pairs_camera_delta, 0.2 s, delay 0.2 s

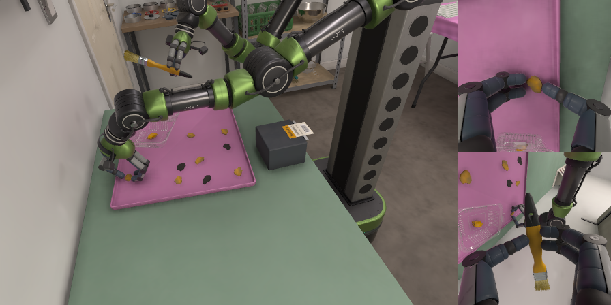R -169 -239 865, -16 88 -45, 26 -40 -88, 15, tips 0 -16 129, 12 16 130, -12 16 130. L -284 73 831, 6 77 64, -100 0 10, 22, tips 0 20 128, 12 -20 130, -12 -20 130. Base. Camera 1411, -7 -76 -64

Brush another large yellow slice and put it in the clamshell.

R: position x=-1 y=+1 z=+0 grip=-15 thumb thumb_x=+0 thumb_y=+11 thumb_z=-6 index index_x=+0 index_y=-10 index_z=-5 middle middle_x=+0 middle_y=-9 middle_z=-4 | L: position x=+2 y=+3 z=+3 rotation rx=+0.0 ry=+0.5 rz=-0.6 grip=+3 thumb thumb_x=+0 thumb_y=+3 thumb_z=+3 index index_x=+0 index_y=+0 index_z=+0 middle middle_x=+0 middle_y=+0 middle_z=+0 | base forward=+0 left=+0 turn_left=+0.0
